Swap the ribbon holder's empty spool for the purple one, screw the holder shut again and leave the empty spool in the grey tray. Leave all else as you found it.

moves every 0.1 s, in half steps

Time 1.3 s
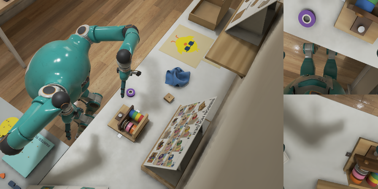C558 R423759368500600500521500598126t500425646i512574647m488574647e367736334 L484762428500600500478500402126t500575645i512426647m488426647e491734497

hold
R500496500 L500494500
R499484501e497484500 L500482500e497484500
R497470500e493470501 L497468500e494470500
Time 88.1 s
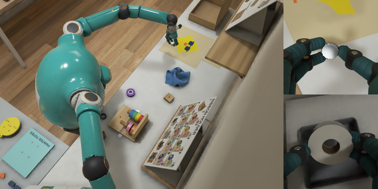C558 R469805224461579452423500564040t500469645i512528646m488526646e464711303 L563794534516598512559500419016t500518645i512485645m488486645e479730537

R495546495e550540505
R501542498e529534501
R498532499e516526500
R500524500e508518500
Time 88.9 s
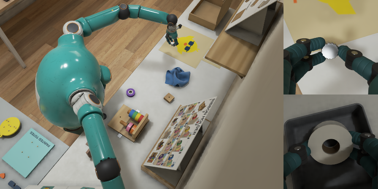C558 R468815224459579455425500567040t500469645i512528646m488526646e473720303 L563794534516598512559500419016t500518645i512485645m488486645e479730537

Rt500511498i500488497m500491498
Rt500504499i500496499m500497499
Rt500499500i500501500m500501500
Rt500498500i500502500m500502500
Rt500497500i500503500m500504500
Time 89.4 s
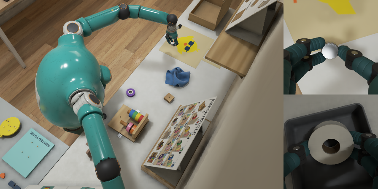C558 R468815224459579455425500567044t500467645i512530647m488528646e473720303 L563794534516598512559500419016t500518645i512485645m488486645e479730537

Rt500496500i500504500m500505500
Rt500489500i500512500m500512500
Rt500491500i500510500
Rt500495500i500507500
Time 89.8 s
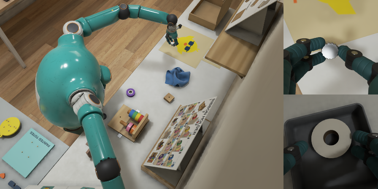C558 R468815224459579455425500567063t500458645i512539647m488538646e473720303 L563794534517598512559500419016t500518645i512485645m488486645e479730537

hold
hold
hold
R500496500
R500478500
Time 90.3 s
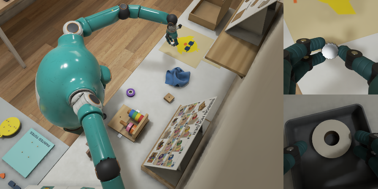C558 R468814224459579455425500567065t500458645i512540647m488540646e473720303 L563794534516598512559500419016t500518645i512485645m488486645e479730537

R499456502t500497500i500504500m500504500
R502438507
R508432517
R523440547502500499500e455438507
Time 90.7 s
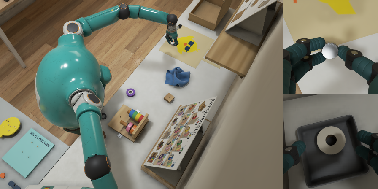C558 R471800229460580455425500566071t500456645i512544647m488544646e462706304 L563793534517598512559500419016t500518645i512485645m488486645e479730537

R541450581
R551452598502496501500
R556454608
R554452611502496501500
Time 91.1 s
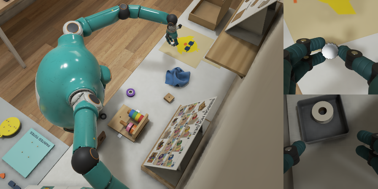C558 R481790249461580454423500564071t500456645i512544647m488544646e455697306 L563794534516598512559500419016t500518645i512485645m488486645e479730537

R549452612504496501500
R543452613506496502500
R538452615506494500500
R529448617506492500500e473486507
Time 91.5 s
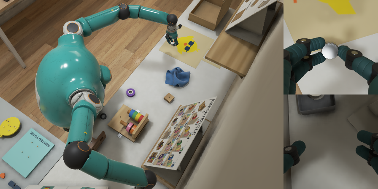C558 R490779273464581454420498560071t500456645i512544647m488544646e450691309 L563794534516598512559500419016t500518645i512485645m488486645e479730537

R520446619508492502500e474490504
R514446619508490502500
R508446620510488501500
R507452622512486501500
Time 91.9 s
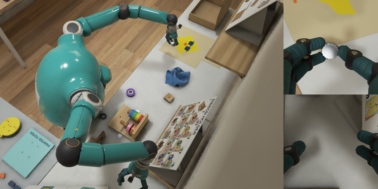C558 R493766299469584455415496552071t500456645i512544647m488544646e444688310 L563794534516598512559500419016t500518645i512485645m488486645e479729537

R513458625512484501500
R520468627512482501500
R526478629514480504500
R534488629515480504500
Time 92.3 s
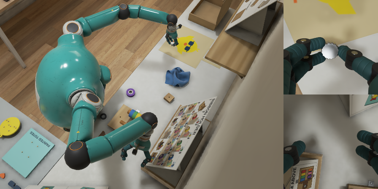C558 R498759326475587457408492538071t500456645i512544647m488544646e451691309 L563794534516598512559500419016t500518645i512485645m488486645e479730537

R539496626514480502500
R536502609514480502500
R528506590512482503500
R526506581510486503500e592554518
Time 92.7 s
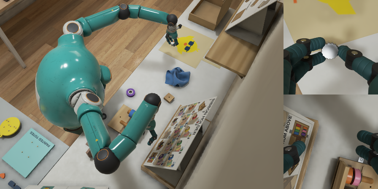C558 R505759349480590461403489524071t500456645i512544647m488544646e473705308 L563794534516598512559500419016t500518645i512485645m488486645e479729537

R529512594512482501500e598544536
R534514614515476500500e608538553
R533522625515472500500e606528569
R531526626516472500500e591508578
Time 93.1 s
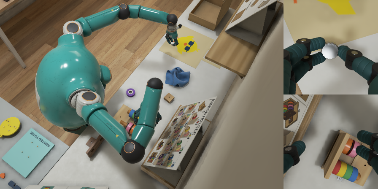C558 R512763374487593466401488504071t500456645i512544647m488544646e496713319 L563793534517598512559500419016t500518645i512485645m488486645e479729537

R527528625516470500500e578494582
R526530623516470500500e567490584
R524534620516470500500e561502584
R523536618516470500500
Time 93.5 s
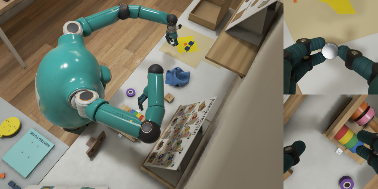C558 R517770401493596475403488481071t500456645i512544647m488544646e512713338 L563794534516598512559500419016t500518645i512485645m488486645e479730537

R520530606515474500500
R517526591515478500500
R516526583515480500500
R514526580513480499500
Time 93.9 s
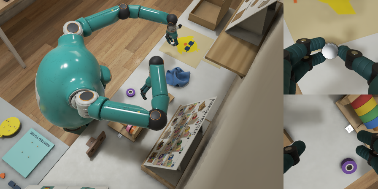C558 R521775421496599483407490463071t500456645i512544647m488544646e521719354 L563793534517598512559500419016t500518645i512485645m488486645e479730537

R514526580511478499500
R514526580511478499500e515516560
R514526580513480499500e511514559
R514524582513480499500
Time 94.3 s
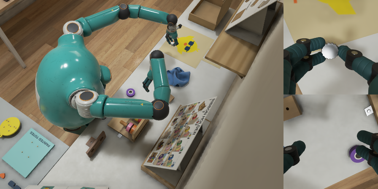C558 R524781439498600491415494448071t500456645i512544647m488544646e524723368 L563793534517598512559500419016t500518645i512485645m488486645e479729537

R514526580513480499500
R514526580511480499500
R511522569509482498500
R509518554509486498500
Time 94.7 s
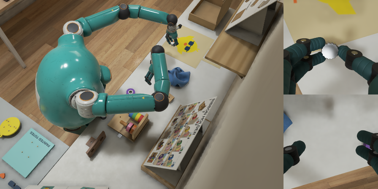C558 R527787457500600499424499436071t500456645i512544647m488544646e525729383 L563794534516598512559500419016t500518645i512485645m488486645e479730537

R506510531506492500500
R501504511
R499500502
hold
hold
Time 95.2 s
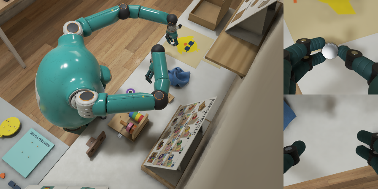C558 R527787459500600500424499435071t500456645i512544647m488544646e525729384 L563794534517598512559500419016t500518645i512485645m488486645e479730537

B499502496
B496506488
B493510478
B490515468
